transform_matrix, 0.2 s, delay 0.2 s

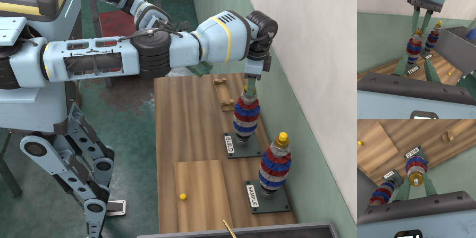R 630 -94 271, 1 1 -100, 24 97 1, 34. L 493 18 260, 71 -63 -31, -66 -75 1, 43. Base. Camera 412 -938 971, -1 71 -70, 100 -1 -2
right matrix: -0.970 0.244 0.007 0.630 0.245 0.970 0.007 -0.094 -0.005 0.009 -1.000 0.271; gripper: 0.034
left matrix: 0.241 -0.659 0.713 0.493 -0.198 -0.752 -0.628 0.018 0.950 0.011 -0.311 0.260; gripper: 0.043
base: 0.000 0.000 0.000

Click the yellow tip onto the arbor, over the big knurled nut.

right matrix: -0.979 0.202 0.007 0.630 0.202 0.979 0.007 -0.094 -0.005 0.009 -1.000 0.271; gripper: 0.046
left matrix: 0.241 -0.659 0.713 0.493 -0.198 -0.752 -0.628 0.018 0.950 0.010 -0.311 0.260
